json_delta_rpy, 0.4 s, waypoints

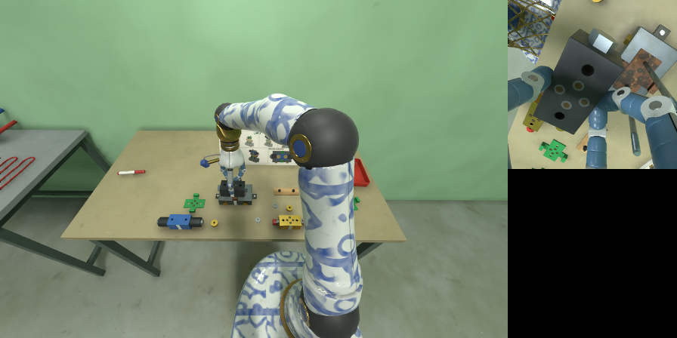R 433 229 198, -19 1 -98, 98 -1 -19, 29, tips 0 -47 146, 5 9 142, -5 9 142. Base. Head 0 48. Camera 19 152 732, 67 0 -74, 0 -100 0

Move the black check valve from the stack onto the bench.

{"arm": {"position": {"x": -46.4, "y": -3.3, "z": -111.5}, "rotation": {"roll": -0.1, "pitch": -0.8, "yaw": 0.0}, "grip": 0.10, "thumb": {"thumb_x": 0.0, "thumb_y": 32.4, "thumb_z": -8.8}, "index": {"index_x": -20.3, "index_y": -18.9, "index_z": -19.6}, "middle": {"middle_x": 21.0, "middle_y": -19.0, "middle_z": -21.0}}, "base": {"forward": 0.0, "left": 0.1, "turn_left": 0.0}}
